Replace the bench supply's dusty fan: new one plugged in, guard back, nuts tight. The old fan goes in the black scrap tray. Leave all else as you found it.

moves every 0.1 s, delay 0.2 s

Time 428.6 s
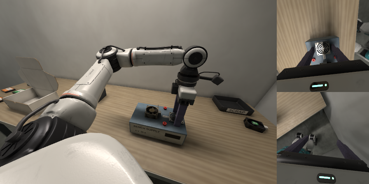C531 R610529209500600500558500419128e572485148 L541581324500600500473500404076e469521345 E554530

L498466500e500486495
L488469503e491487496
L477477507
L464487510
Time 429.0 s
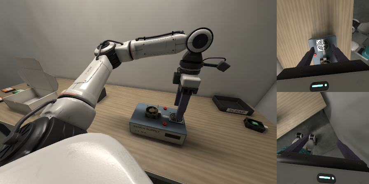C531 R610529209500600500558500419128e572485148 L539568325500600500473500404076e467516343 E554530

L455496512
L455504513
L461510512
L475520507
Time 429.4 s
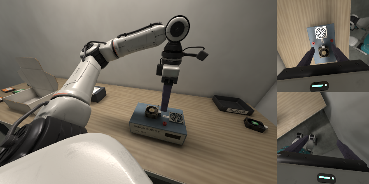C531 R610529209500600500558500419128e572485148 L521565330501600500473501404076e451521345 E554530

L489528502
L497528501e493509501
L499523500e496504500
L500516500
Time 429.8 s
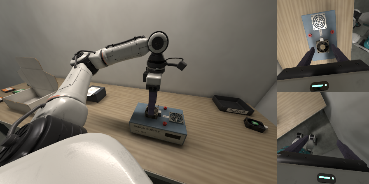C531 R610529209500600500558500419128e572485148 L514576332500600500473500404076e442527345 E554530

L500510501
L500505500
hold
hold
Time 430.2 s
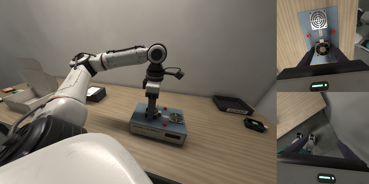C531 R610529209500600500558500419128e572485148 L514581332500600500473500404076e442528345 E554530

hold
hold
L500500500500500500494
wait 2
L500500500500500500494
L500500500500500500494
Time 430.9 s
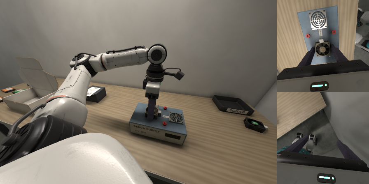C531 R610529209500600500558500419128e572485148 L514581332500600500473500404070e442528345 E554530

L500500500500500500494
L500500500500500500494
L500500500500500500494
hold
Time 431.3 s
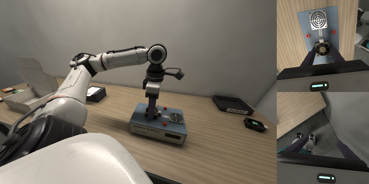C531 R610529209500600500558500419128e572485148 L514581332500600500473500404059e442528345 E554530

L500500500500500500494
L500496500
L500490500
L500481500
L500473500
L499469502
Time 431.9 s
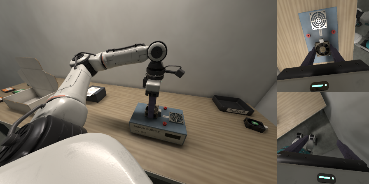C531 R610529209500600500558500419128e572485148 L514576332500600500473500404059e442527345 E554530

L497470506500499501500
L493476517500495501500
L486486532500489500500
L481494543500483500500
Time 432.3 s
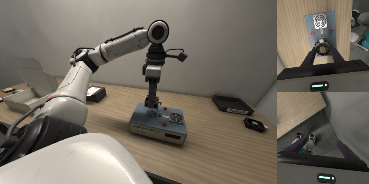C531 R610529209500600500558500419128e572485148 L512564335499600500476500403059e443524345 E554530

L479499547500480500500e483506497
L479501547501478500500
L479500547501477500500
L478500548501476501500
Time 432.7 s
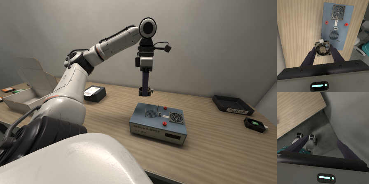C531 R610529209500600500558500419128e572485148 L504562355500600499505499400059e436527344 E554530

L478501548501476501500e497499499
L480501545501479500500e498497499
L482500541502483500500e503497501
L485500535502487501500e505498501
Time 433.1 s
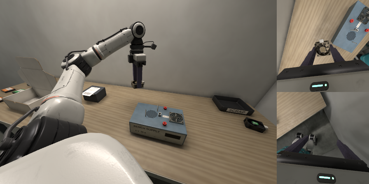C531 R610529209500600500558500419128e572485148 L494562376500600498539498408059e435528343 E554530

L489500528501492501500e505498500
L492500520501497500500e505496501
L495500513501499500500
L497499507
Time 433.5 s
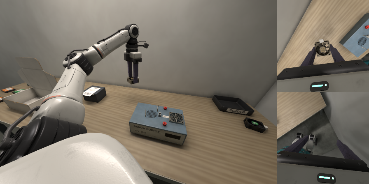C531 R610529209500600500558500419128e572485148 L488562388500600499551499414059e437526344 E554530

hold
hold
hold
B500500498
B503500490
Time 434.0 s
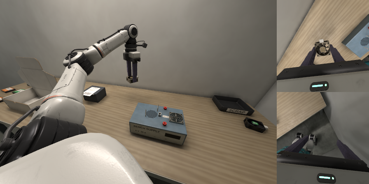C531 R610529209500600500558500419128e572485148 L488562390500600500551500414059e437526344 E554530

B507500479
L502500500 B512500468
L502500500 B515499458
R500500499 L502500500 B518499449
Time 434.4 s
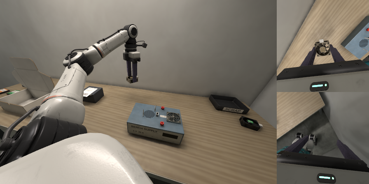C531 R610529209500600500558500419128e571485147 L488562390500600500551500414059e440526345 E554530

B520499441
L501500500 B523499435
B525498430
R501501499 B526498426
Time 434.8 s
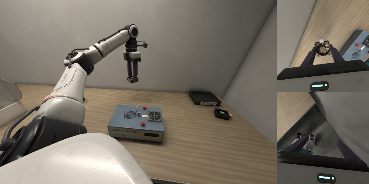C531 R610529208500600500558500419128e571485146 L488562390500600500551500414059e443526346 E554530

B526498424
B526498423
B526498424
B525498428
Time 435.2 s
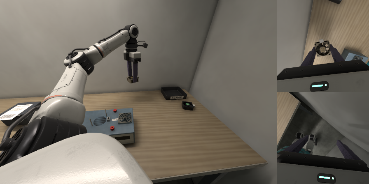C531 R610529208500600500558500419128e571485146 L488562390500600500551500414059e443526346 E554530

B524499432
B522499438
B519499445
R500499500 B516499454
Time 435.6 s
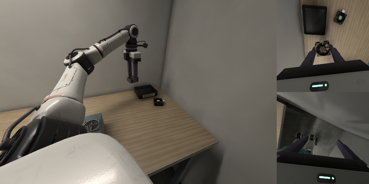C531 R610529208500600500558500419128e571485146 L488562390499600500551500414059e442526345 E554530

L499499500 B513499463
R499500501 B509500473
L499500500 B505500484
R499499501 L497500500 B502500494
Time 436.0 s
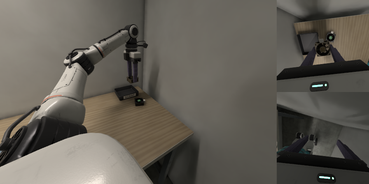C531 R610529208500600500558500419128e571485147 L488562390499600500551500414059e439526344 E554530

hold
hold
hold
hold
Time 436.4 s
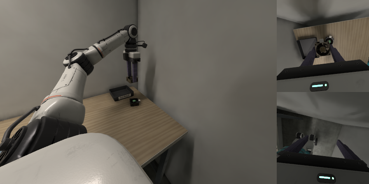C531 R610529209500600500558500419128e572485148 L488562390500600500551500414059e437526344 E554530

L494500505500497500500
L486501511500491500500
L476503518500474500500
L469507525500458500500
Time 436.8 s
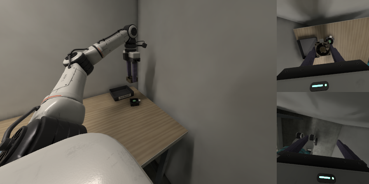C531 R610529209500600500558500419128e572485148 L486562392500600500555500416059e437526344 E554530

L466514527500452500500
L466521526501454500500
L473529522501471501500
L480534516500490501500
